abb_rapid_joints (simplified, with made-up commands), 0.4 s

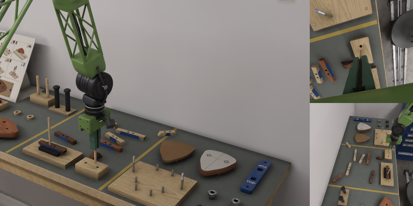R joints 8 32 131 0 17 -104, 642 -79 96, 0 0 -100, -99 -11 0, 6. Torso joints 684. Base. Camera -346 -1028 883, 74 53 -41, 60 -80 4
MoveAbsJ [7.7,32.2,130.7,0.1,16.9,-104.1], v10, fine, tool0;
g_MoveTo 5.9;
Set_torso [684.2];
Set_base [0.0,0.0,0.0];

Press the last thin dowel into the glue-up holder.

MoveAbsJ [-1.5,29.6,131.0,0.0,19.3,-94.9], v300, fine, tool0;
g_MoveTo 0.4;
Set_base [-0.1,0.1,0.0];
